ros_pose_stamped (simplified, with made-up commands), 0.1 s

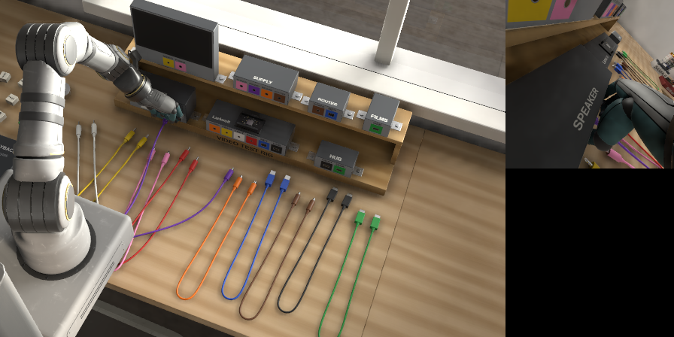R 502 -6 817, 12 0 -99, 2 -100 0, 4, tips 11 28 90, 15 50 93, 5 38 52. Base. Camera -401 -547 2160, 53 19 -83, 39 -92 4
pose: {position: {x: 0.5018, y: -0.0059, z: 0.8170}, orientation: {x: -0.998, y: -0.009, z: -0.058, w: 0.001}}
gripper: {position: 0.0037}
thumb: {thumb_x: 0.0111, thumb_y: 0.0277, thumb_z: 0.0897}
index: {index_x: 0.0150, index_y: 0.0504, index_z: 0.0928}
middle: {middle_x: 0.0055, middle_y: 0.0376, middle_z: 0.0523}
base: {forward: 0.0000, left: 0.0000, turn_left: 0.000}

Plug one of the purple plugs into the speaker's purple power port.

pose: {position: {x: 0.5016, y: -0.0058, z: 0.8168}, orientation: {x: -0.998, y: -0.009, z: -0.058, w: 0.001}}
gripper: {position: 0.0147}
thumb: {thumb_x: 0.0131, thumb_y: 0.0201, thumb_z: 0.0907}
index: {index_x: 0.0140, index_y: 0.0581, index_z: 0.0917}
middle: {middle_x: 0.0055, middle_y: 0.0366, middle_z: 0.0573}
base: {forward: -0.0001, left: -0.0001, turn_left: 0.000}
